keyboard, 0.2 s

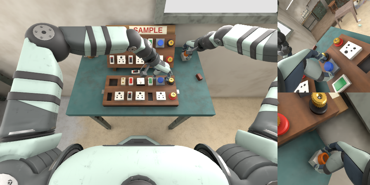R 277 526 514, 0 100 0, -18 0 98, 38, tips 13 14 104, 20 65 105, 5 65 105, -8 33 52. L 109 504 332, -1 100 -4, -100 -1 0, 42, tips 12 -12 105, 20 -67 106, 6 -67 105, -8 -34 55. Base. Head 0 63. Camera 569, 0 89 45, 100 0 0

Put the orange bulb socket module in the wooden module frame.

R> a7 r24 s12 q1 x15 L> a21 r20 s17 q6 z19 thumb 0 7 0 index 0 -7 0 middle 0 -7 0
